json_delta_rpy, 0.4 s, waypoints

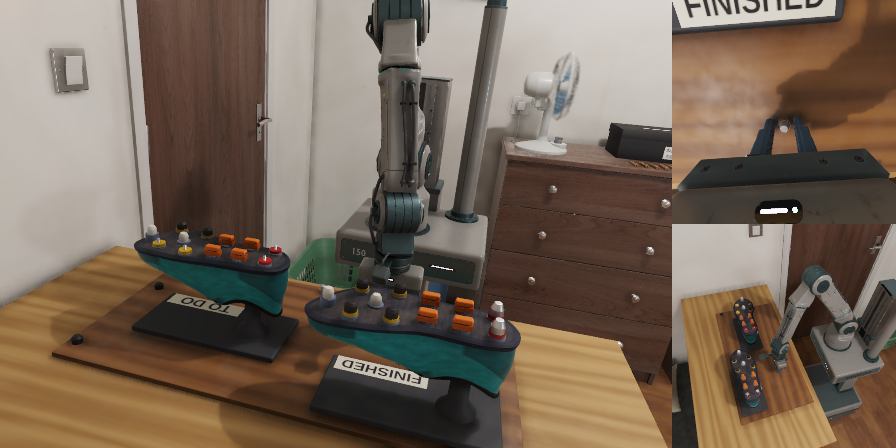R 432 58 845, -1 -1 -100, 6 -100 1, 28. Base. Camera 1203 183 1334, -89 -27 -36, -31 95 6

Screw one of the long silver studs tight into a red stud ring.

{"arm": {"position": {"x": -0.6, "y": -0.3, "z": -1.2}, "rotation": {"roll": 0.0, "pitch": -0.1, "yaw": 0.0}, "grip": 0.00}, "base": {"forward": -0.1, "left": 0.0, "turn_left": 0.0}}
